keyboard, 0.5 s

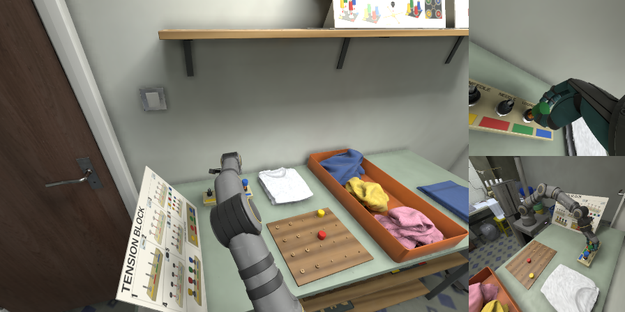R -5 589 666, -1 100 -1, 19 1 98, 20, tips 12 23 104, 21 55 106, 5 56 105. Base. Camera 1481, 0 56 83, 100 0 0

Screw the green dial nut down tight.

> a1 e32 x15
